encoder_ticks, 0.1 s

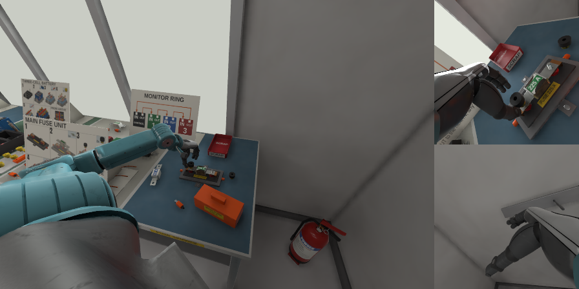R joints 59 61 -39 137 21 -97 140, 522 -306 358, 84 31 -44, 34 -94 0, 96, tips 15 -12 123, 21 106 124, 4 106 125. L joints -20 63 20 110 48 -57 28, 409 505 64, 0 0 -100, -97 -25 0, 48, tips 15 -11 125, 21 -74 125, 4 -74 125. Torso joints 344. Base. Head 44 38. Camera 118 60 562, 57 55 -61, 69 -72 0
2720,2744,1607,3612,2288,940,3646,96,15,-12,123,21,106,124,4,106,125,1825,2767,2272,3299,2596,1394,2372,48,15,-11,125,21,-74,125,4,-74,125,344,0,0,2048,2548,2480

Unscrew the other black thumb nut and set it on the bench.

2720,2744,1607,3612,2287,940,3646,96,15,-12,123,21,106,124,4,106,125,1822,2763,2272,3313,2586,1387,2383,31,17,-18,124,21,-74,125,4,-74,125,344,0,0,2048,2547,2480
